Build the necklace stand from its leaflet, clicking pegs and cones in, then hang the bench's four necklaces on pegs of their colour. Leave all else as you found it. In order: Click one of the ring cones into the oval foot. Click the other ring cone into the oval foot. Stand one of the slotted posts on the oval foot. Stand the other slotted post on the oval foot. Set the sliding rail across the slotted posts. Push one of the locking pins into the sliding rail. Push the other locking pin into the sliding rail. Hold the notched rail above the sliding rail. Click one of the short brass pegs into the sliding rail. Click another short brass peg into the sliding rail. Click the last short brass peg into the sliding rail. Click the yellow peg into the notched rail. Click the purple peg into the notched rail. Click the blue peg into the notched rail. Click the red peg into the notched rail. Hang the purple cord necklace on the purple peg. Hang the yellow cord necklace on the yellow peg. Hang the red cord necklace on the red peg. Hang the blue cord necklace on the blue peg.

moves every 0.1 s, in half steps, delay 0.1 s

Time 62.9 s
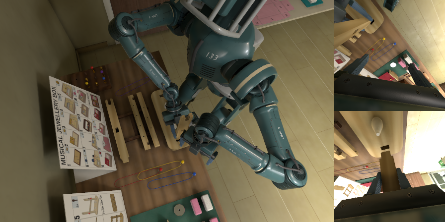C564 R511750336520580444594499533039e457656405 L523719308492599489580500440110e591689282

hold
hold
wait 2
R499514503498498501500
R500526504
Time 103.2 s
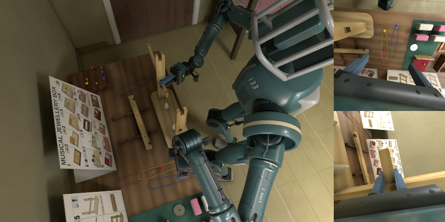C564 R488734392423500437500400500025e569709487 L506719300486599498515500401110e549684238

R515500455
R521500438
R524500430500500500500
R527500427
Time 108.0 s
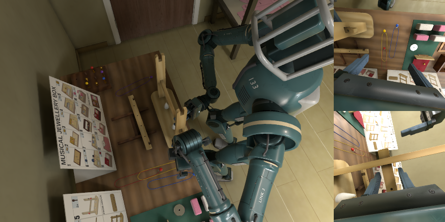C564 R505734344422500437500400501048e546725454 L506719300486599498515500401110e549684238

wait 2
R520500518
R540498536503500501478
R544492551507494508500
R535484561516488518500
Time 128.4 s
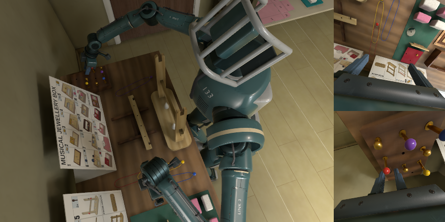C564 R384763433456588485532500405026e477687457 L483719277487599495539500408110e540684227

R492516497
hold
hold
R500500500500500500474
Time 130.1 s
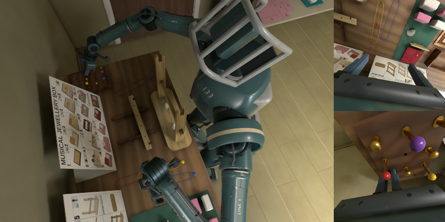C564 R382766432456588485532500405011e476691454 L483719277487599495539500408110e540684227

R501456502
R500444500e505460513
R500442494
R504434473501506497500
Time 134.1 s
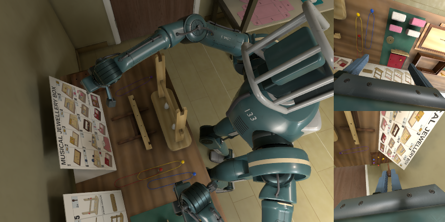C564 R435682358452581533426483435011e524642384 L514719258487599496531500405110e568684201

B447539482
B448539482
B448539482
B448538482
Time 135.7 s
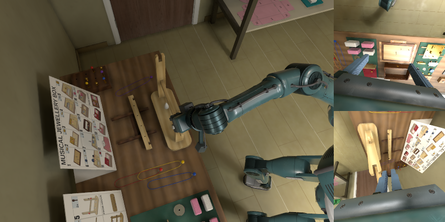C564 R504682328458581541416483448011e594642340 L565718215486599498514500401110e608684153

hold
hold
hold
hold
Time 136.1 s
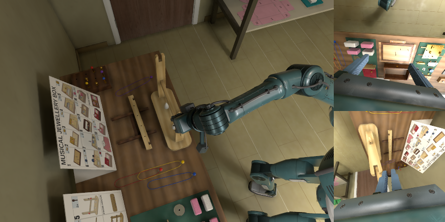C564 R504682328458581541416483448011e594642340 L565719215486599498514500401110e608684153

hold
hold
R511516489503500497500
R523536476506502493500
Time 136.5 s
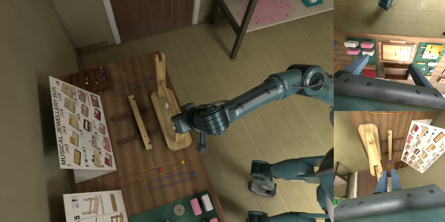C564 R505683327459581541416484448011e594642340 L565719215486599498514500401110e608684153

R526560473507504491500
R525578477506508489500
R523590493508516488500
R520592512508522488500
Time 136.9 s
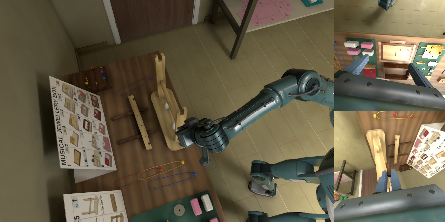C564 R510696322466582547413492452011e592645338 L565719215486599498514500401110e608684153

R515586526505524491500e477556501
R510574535504522494500e479556513
R501554536503514497500e487542516
R497536529501504497500
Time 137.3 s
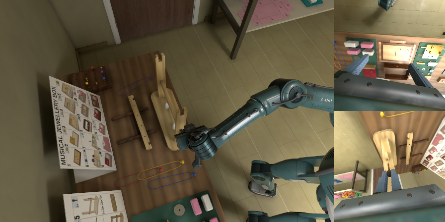C564 R512714328480581555406499467011e587657337 L565718215486599498514500401110e608684153

R496518517
hold
hold
hold
hold
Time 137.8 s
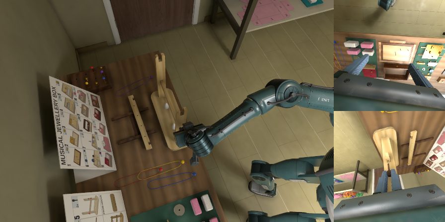C564 R512717331480581555406500467011e586660339 L565719215486599498514500401110e608684153

R497512499
R496524501
R494524507
R496516510
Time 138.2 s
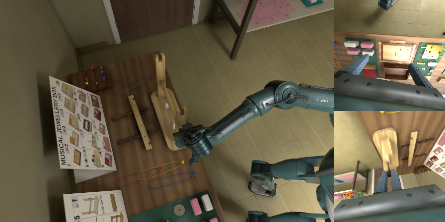C564 R511721331481581555406500467011e586662339 L565719215486599498514500401110e608684153

R497508510
R500506504497500499500
R500506500495500498500
R500508500493500498500
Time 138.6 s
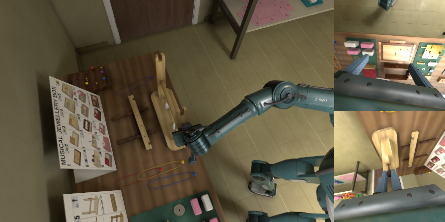C564 R511723333481582554406500467011e585663340 L565719215486599498514500401110e608684153

hold
R500502500497500499500
hold
hold
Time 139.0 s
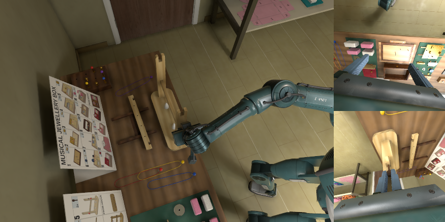C564 R511723333482584552406500467011e585664341 L565719215486599498514500401110e608684153

R500512504493500498500
R497524508488500496500
R497528508488500496500
R499526503492500497500
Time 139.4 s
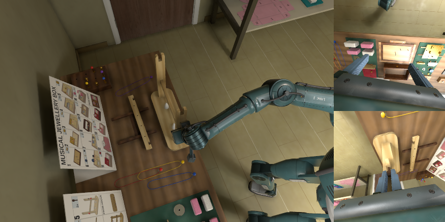C564 R510727334483587547406500467011e585665343 L565719215486599498514500401110e608684153

R501516502
hold
hold
hold
R499498498500500500519
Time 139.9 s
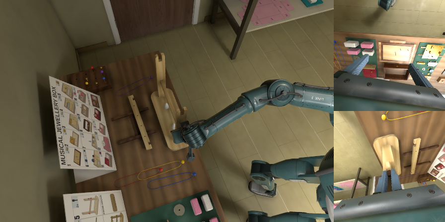C564 R510730334484588545406500467011e585667344 L565719215486599498514500401110e608684153

hold
hold
hold
hold
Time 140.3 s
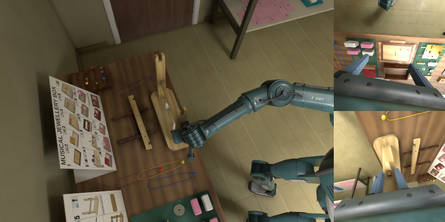C564 R510729334484588545406500467030e585667344 L565719215486599498514500401110e608684153

hold
R504480490
R512460482500498500500
R538458493497492499500e518446540
R565472513494486496500e532436580
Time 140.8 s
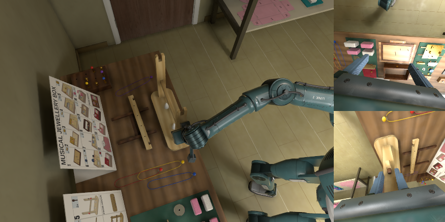C564 R511725332484588544406500467030e585665344 L565719215486599498514500401110e608684153

R585484529491482493500e542444602
R593494534490478491500e550458605
R594498536490478491500e557468600
R594498536490478491500
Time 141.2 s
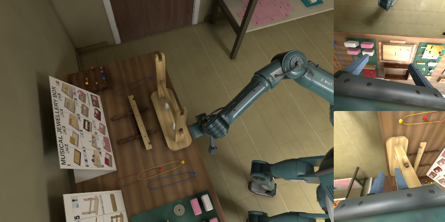C564 R528721337482591537411501454030e594653364 L565719215487599498514500401110e608684153

R595496538490478491500
R595496538490478491500
R595498538492478490500e575494580
R595498538493478492500e578500572
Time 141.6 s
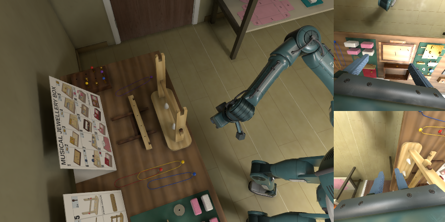C564 R548720345482594528420502440030e608649384 L565719215486599498514500401110e608684153

R595498538491478493500e584510570
R595498538490478491500
R595498538492478490500
R593498539492478490500
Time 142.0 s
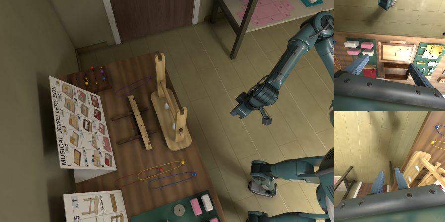C564 R569719353483597518431501427030e627651399 L565719215486599498514500401110e608684153

R589498536492480490500
R584498533493482492500
R566500525493484494500
R548500518495488493500
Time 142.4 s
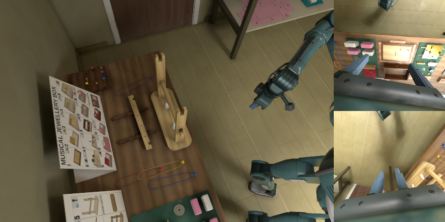C564 R588718361486598510443500418030e647660410 L565719215487599498514500401110e608684153

R526500511
R509500505499498498500
hold
hold
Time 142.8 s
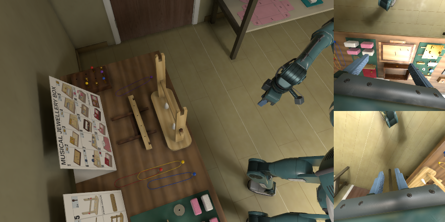C564 R594718364488599507448500415030e655666412 L565719215486599498514500401110e608684153

hold
B507499500
B519498500
B532496500
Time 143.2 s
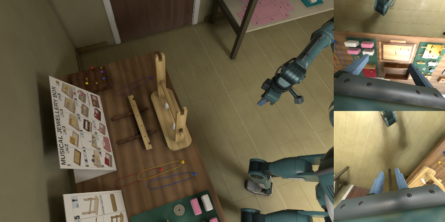C564 R592718364488599507448500415030e652665413 L563718216486599498514500401110e605684154

B543495501
B552494501
B558494500
B561494500
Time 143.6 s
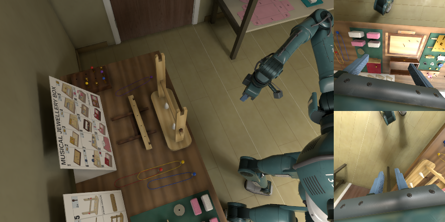C564 R574718370488599507448500415030e637665418 L545718222486599498515500401110e591684158

B562493501
B560493501
B554494500
B546495500
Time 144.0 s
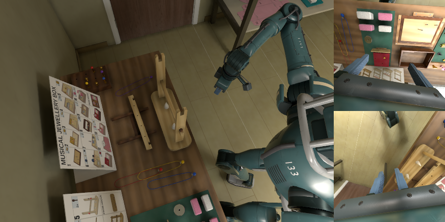C564 R547718378488599507448500415030e611665426 L519719230487599498515500401110e565684167

B536496500
B525497501
B512499500
hold
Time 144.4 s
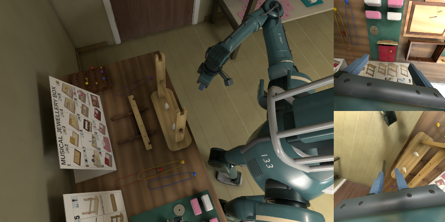C564 R533719383488599507448500414030e595665431 L505719234487599498515500401110e549684172

hold
hold
hold
hold
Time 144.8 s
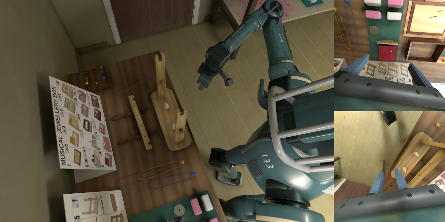C564 R534718383488599507448500415030e595665431 L506719234486599498515500401110e548684172

hold
R504500500 L492508523501508502460
R507500502 L482518548501516504460
R505500502500502500500 L473526569502524506460
L468530582504530505460
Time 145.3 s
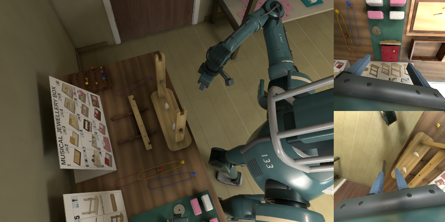C564 R535718383488599507448500415030e596666432 L503721241485599500507501400092e540689176

L466534589505532507460
L465534591503532507463
L466534593503534507500
L466534593505534507500
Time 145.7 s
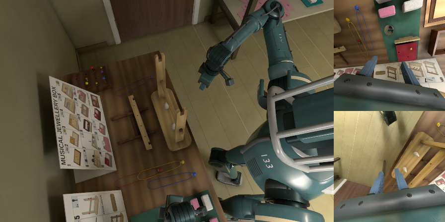C564 R535718383488599507447500415030e596666432 L496727258481598506485503401061e528696186

L468534592505532507500
L467534591505532507500
L466534593506532509500e464520562
L466534593506534509500
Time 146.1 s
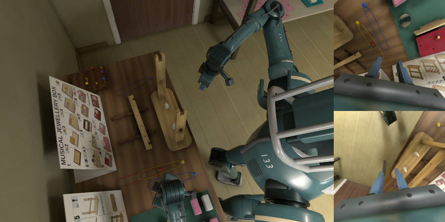C564 R535718383488599507447500415030e596666432 L489735278479597514461505408042e517703200

L465532591506534509500
L467534591505532507500
L468534592505532507500
L466534593505532507500
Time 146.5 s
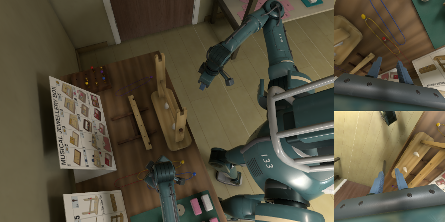C564 R535718383488599507447500415030e596666432 L482743299479595523439505421042e511707215

L465534591503534507500
L467534591504534509500
L467532591506532509500
L466532589505532507500
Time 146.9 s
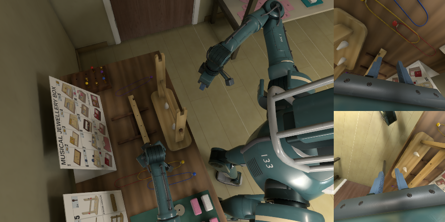C564 R535718383488599507447500415030e596666432 L475750319481593530421503439042e507710231

L467532586505532507500
L471530580505528507500
L476522563504522505500
L481516544503516503500
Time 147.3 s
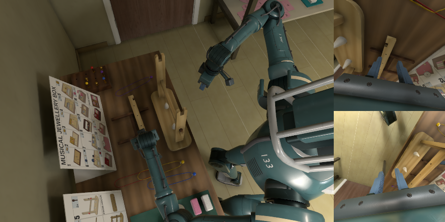C564 R535718383488599507447500415030e596666432 L469757338484592537409501459042e507711248

L489508522503508503500
L496502506
hold
L500500500500500500500
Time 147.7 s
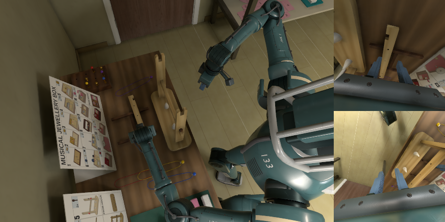C564 R535718383488599507447500415030e596666432 L466759344486591540406500466042e508711255

L501502502
L504516511
L507532519500498500500
L504540520e507508523
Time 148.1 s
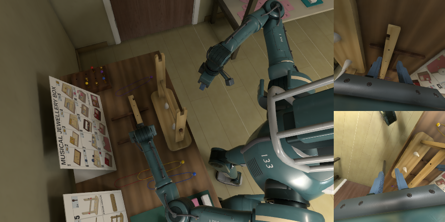C564 R535718383488599507447500415030e596666432 L467762346486591540406500466042e508711256

L499538520
L496536517
L497532514
L497518508
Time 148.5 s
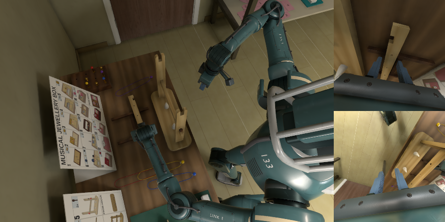C564 R535718383488599507447500415030e596666432 L467770350485591540406500465042e510714261

L499506503
hold
L499500498500500500460
L500500500500500500460
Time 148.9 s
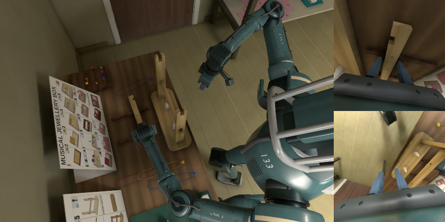C564 R535718383488599507447500415030e596666432 L467772351485591540406500465042e511714263

L500500500500500500462
hold
hold
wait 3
L500478500
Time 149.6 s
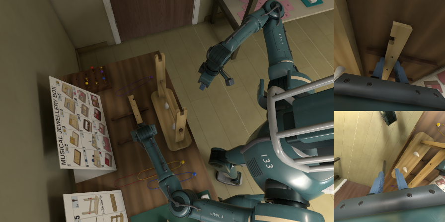C564 R535718383488599507447500415030e596666432 L467772351485591540406500465027e511714263

L500456500
L496442501498500505500
L492436501496500510500
L487418501494500517500
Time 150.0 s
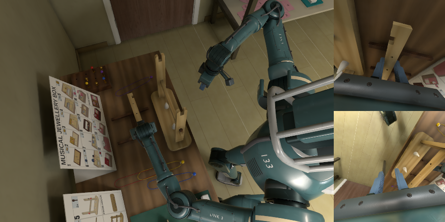C564 R535718383488599507447500415030e596666432 L466762351483591538406497465027e508710262

L482404498492500524500
L480396499491500527500e480440499
L478394500490502528500
L478392500490502528500
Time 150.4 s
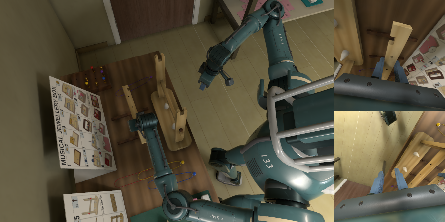C564 R535718383488599507447500415030e596666432 L463744350469589534408481466027e505701261

L480392499491500527500
L478390500490500528500
L480392499490500528500
Re500500500 L480392499490500528500e501434513
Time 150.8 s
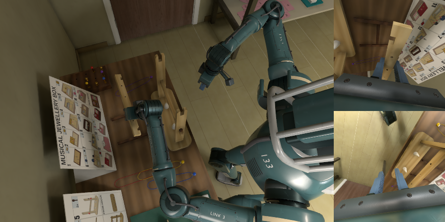C564 R535718383488599507447500415030e596666432 L457717350449582526415457470027e503685264

L480390499490502528500e504436511
L480390499490502528500e508438514
L481392501491500527500e510440515
L481394501491500527500e513442516
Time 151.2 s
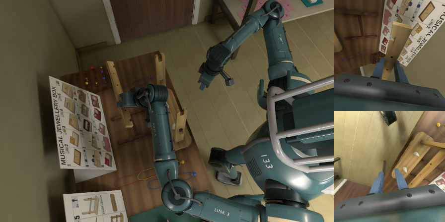C564 R535718383488599507447500415030e596667432 L454697350435573521424440474027e504674266

L482402498491500525500e514452514
L487422499493500520500e513460510
L491442499495500515500
L496470500499502509500
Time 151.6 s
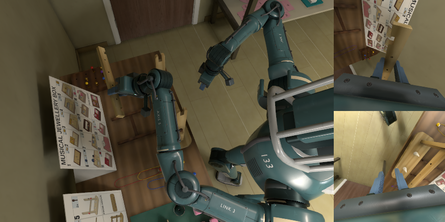C564 R535718383488599507447500415030e596666432 L450676350423561517436426478027e507663270

L498492501
hold
L500500500
B499500500
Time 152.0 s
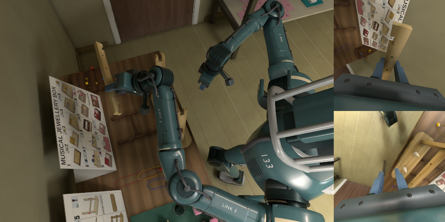C564 R535718383488599507447500415030e596666432 L449672350421558518439423479027e508661269

B492498500
B480494500
B467491499
B456488499
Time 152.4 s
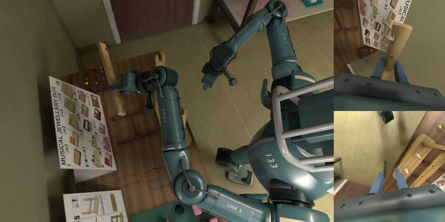C564 R540718383488599507447500415030e599666432 L454673350421559518439424479027e512661270

B448485499
B443483499
B442483499
B445485499
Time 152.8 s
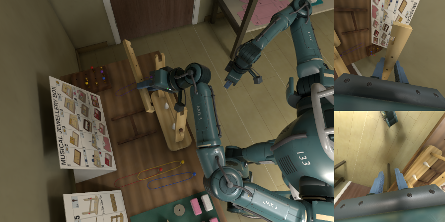C564 R569718386488599507447500415030e629666434 L483672353421558518439424479027e541661272

B451487499
B461489499
B473492500
B486496500
